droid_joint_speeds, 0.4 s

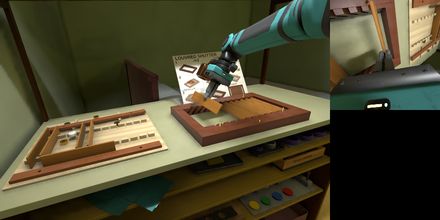R joints -1 3 98 31 88 -18, 655 124 116, -14 51 -85, -23 82 53, 5. Base. Camera -43 322 346, 93 -2 -37, -4 -100 -7

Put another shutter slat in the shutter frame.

[0.42, 0.16, -0.11, 0.16, 0.30, -0.36, 1.00, 0.000, 0.000, 0.000]
